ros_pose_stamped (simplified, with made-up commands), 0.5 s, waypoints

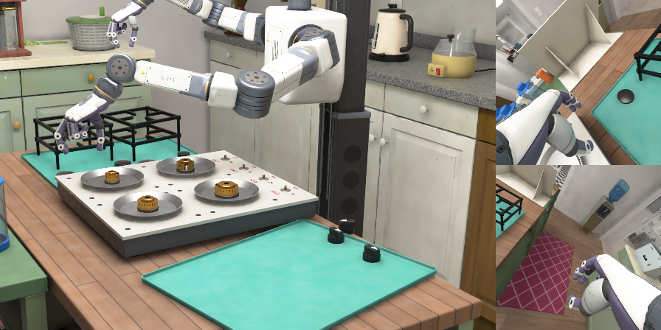R 531 -399 268, 0 -1 -100, 100 1 0, 31, tips 15 24 124, 24 69 126, 6 69 125, -10 40 66, -21 39 60. L 730 331 118, 0 0 -100, -100 2 0, 67, tips 15 -6 124, 24 -88 126, 7 -88 125, -10 -40 66, -21 -39 60. Base. Camera 835 2141 628, -27 -92 -30, -96 28 1
right_pose: {position: {x: 0.5306, y: -0.3987, z: 0.2677}, orientation: {x: 0.705, y: 0.709, z: -0.003, w: 0.002}}
right_gripper: {position: 0.0308}
right_thumb: {thumb_x: 0.0150, thumb_y: 0.0236, thumb_z: 0.1244}
right_index: {index_x: 0.0238, index_y: 0.0694, index_z: 0.1257}
right_middle: {middle_x: 0.0062, middle_y: 0.0694, middle_z: 0.1252}
right_ring: {ring_x: -0.0097, ring_y: 0.0399, ring_z: 0.0659}
right_little: {little_x: -0.0210, little_y: 0.0391, little_z: 0.0596}
left_pose: {position: {x: 0.7301, y: 0.3307, z: 0.1180}, orientation: {x: -0.702, y: 0.713, z: -0.001, w: 0.000}}
left_gripper: {position: 0.0671}
left_thumb: {thumb_x: 0.0154, thumb_y: -0.0058, thumb_z: 0.1245}
left_index: {index_x: 0.0239, index_y: -0.0880, index_z: 0.1256}
left_middle: {middle_x: 0.0066, middle_y: -0.0878, middle_z: 0.1255}
left_ring: {ring_x: -0.0097, ring_y: -0.0399, ring_z: 0.0661}
left_little: {little_x: -0.0214, little_y: -0.0387, little_z: 0.0596}
base: {forward: 0.0000, left: 0.0000, turn_left: 0.000}

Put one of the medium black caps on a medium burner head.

right_pose: {position: {x: 0.5306, y: -0.3987, z: 0.2676}, orientation: {x: 0.705, y: 0.709, z: -0.003, w: 0.002}}
right_gripper: {position: 0.0310}
right_thumb: {thumb_x: 0.0152, thumb_y: 0.0235, thumb_z: 0.1246}
right_index: {index_x: 0.0238, index_y: 0.0696, index_z: 0.1257}
right_middle: {middle_x: 0.0065, middle_y: 0.0693, middle_z: 0.1254}
right_ring: {ring_x: -0.0098, ring_y: 0.0399, ring_z: 0.0654}
right_little: {little_x: -0.0207, little_y: 0.0392, little_z: 0.0597}
left_pose: {position: {x: 0.7676, y: 0.2232, z: 0.0763}, orientation: {x: -0.530, y: 0.848, z: 0.001, w: -0.001}}
left_gripper: {position: 0.0676}
left_thumb: {thumb_x: 0.0155, thumb_y: -0.0059, thumb_z: 0.1245}
left_index: {index_x: 0.0239, index_y: -0.0884, index_z: 0.1255}
left_middle: {middle_x: 0.0065, middle_y: -0.0880, middle_z: 0.1255}
left_ring: {ring_x: -0.0098, ring_y: -0.0404, ring_z: 0.0655}
left_little: {little_x: -0.0212, little_y: -0.0387, little_z: 0.0596}
base: {forward: -0.0001, left: 0.0002, turn_left: 0.000}
